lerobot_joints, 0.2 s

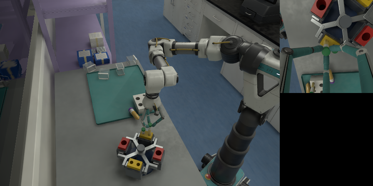R joints 55 68 -54 130 81 -101 115, 445 -315 214, 0 -1 -100, 53 -85 1, 16, tips 0 -15 198, 12 7 199, -12 7 199. Torso joints 445. Base. Camera 955 177 1054, -50 -56 -66, -75 66 1
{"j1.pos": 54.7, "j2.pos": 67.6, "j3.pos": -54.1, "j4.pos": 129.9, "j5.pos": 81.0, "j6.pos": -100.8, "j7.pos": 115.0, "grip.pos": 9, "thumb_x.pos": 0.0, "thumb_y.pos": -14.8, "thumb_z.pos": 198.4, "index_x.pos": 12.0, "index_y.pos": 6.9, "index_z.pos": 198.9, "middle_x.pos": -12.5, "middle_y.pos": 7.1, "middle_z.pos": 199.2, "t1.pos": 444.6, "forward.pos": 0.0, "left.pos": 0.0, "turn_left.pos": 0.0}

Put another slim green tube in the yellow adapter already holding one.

{"j1.pos": 50.3, "j2.pos": 67.5, "j3.pos": -56.5, "j4.pos": 129.1, "j5.pos": 75.5, "j6.pos": -96.4, "j7.pos": 114.2, "grip.pos": 1, "thumb_x.pos": 0.0, "thumb_y.pos": -5.9, "thumb_z.pos": 195.4, "index_x.pos": 0.0, "index_y.pos": -0.2, "index_z.pos": 193.9, "middle_x.pos": 0.9, "middle_y.pos": -0.6, "middle_z.pos": 193.7, "t1.pos": 444.6, "forward.pos": 0.0, "left.pos": 0.0, "turn_left.pos": 0.0}
